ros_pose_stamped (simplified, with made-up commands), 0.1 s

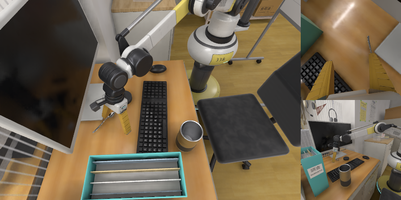R 511 -706 68, 17 -19 -97, -74 -68 0, 107. Camera 811 -597 664, -55 9 -83, 20 98 -2
pose: {position: {x: 0.5114, y: -0.7063, z: 0.0676}, orientation: {x: 0.908, y: -0.399, z: 0.119, w: 0.052}}
gripper: {position: 0.1072}

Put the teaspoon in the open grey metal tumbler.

pose: {position: {x: 0.5017, y: -0.7229, z: 0.0606}, orientation: {x: 0.903, y: -0.402, z: 0.140, w: 0.062}}
gripper: {position: 0.0673}
